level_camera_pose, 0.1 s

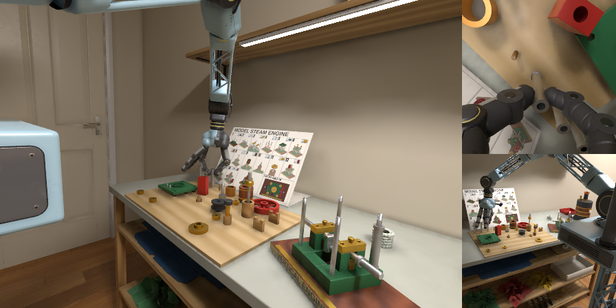R -67 213 930, -6 100 0, -100 -6 -4, 8, tips 0 -16 175, 30 116 164, 0 15 177, -30 111 168. Camera 1096, 1 15 99, 100 -5 0
R483553482494600500400494496008t500500500i500500500m500500500r500500500

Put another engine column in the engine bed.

R483549482494600500400494496000t500529484i500492505m500456472r500498501
